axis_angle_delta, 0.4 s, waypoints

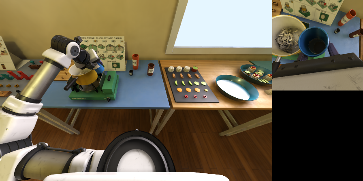R 719 242 245, 64 -4 -77, 33 -89 32, 55. Base. Head 0 50. Camera 247 0 568, 64 0 -77, 0 -100 0

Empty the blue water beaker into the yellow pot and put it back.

position: 0.0 1.0 1.2; rotation: -1.00 0.00 0.00 17.3; gripper: 4.9
base: 0.0 0.0 0.0
